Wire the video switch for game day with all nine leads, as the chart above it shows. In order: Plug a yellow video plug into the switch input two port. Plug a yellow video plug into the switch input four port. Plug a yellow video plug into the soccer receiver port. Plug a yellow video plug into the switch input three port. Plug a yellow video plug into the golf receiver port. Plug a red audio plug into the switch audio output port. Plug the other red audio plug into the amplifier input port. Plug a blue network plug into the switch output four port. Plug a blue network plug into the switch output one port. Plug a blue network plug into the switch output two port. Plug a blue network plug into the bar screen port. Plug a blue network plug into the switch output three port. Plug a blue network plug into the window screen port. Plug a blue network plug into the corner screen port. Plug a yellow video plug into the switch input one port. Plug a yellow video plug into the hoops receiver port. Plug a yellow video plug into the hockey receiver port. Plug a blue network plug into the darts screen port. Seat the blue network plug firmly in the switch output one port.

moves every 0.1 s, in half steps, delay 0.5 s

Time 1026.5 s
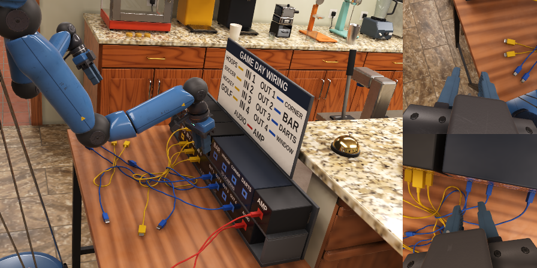C526 R520670574521595522574499432028e442641527 L414667685559581492489498401034e365652619

R456496526498464499500
R454498525498464499500
R454498525501464498500
R456498524501462498500
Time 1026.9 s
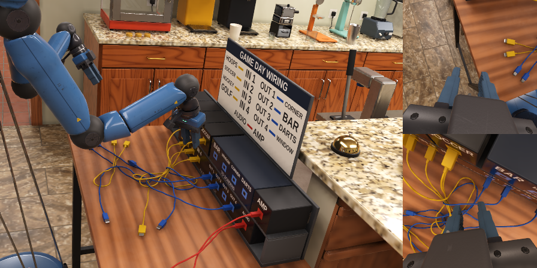C526 R512669579516595526589498454028e438643527 L414667685559581492489498401034e365652619

R456496524499462497500
R456496526499464497500
R456498526501464498500
R456498524501464496500
